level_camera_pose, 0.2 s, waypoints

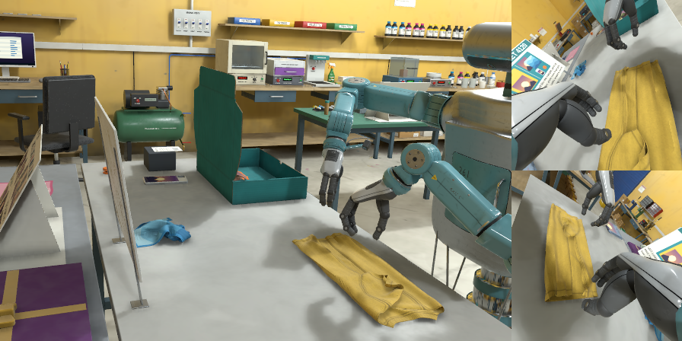R 230 448 1348, -1 100 0, -37 0 -93, 38, tips 15 20 124, 21 73 125, 4 74 125. L 276 440 1100, 0 100 0, 88 0 -48, 38, tips 15 -20 124, 21 -73 125, 4 -74 125. Base. Camera 568, 1 27 96, 100 -5 0
R558612587499600500463500407038t500500500i500500500m500500500 L569610525500600500588500452038t500500500i500500500m500500500 B500500500

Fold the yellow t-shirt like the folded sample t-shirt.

R560613588499600500474500403038 L565612532499600500582501443038
